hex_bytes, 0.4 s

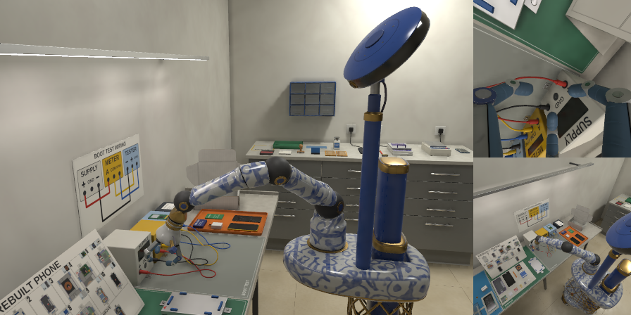R -295 669 1210, -44 89 9, -88 -45 16, 56, tips 0 -40 135, 30 18 135, -29 17 134. Base. Camera 771, 0 24 97, 100 2 0

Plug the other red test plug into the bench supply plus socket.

8016A94787FE8017F5A218008127FC800800800800800800800800800
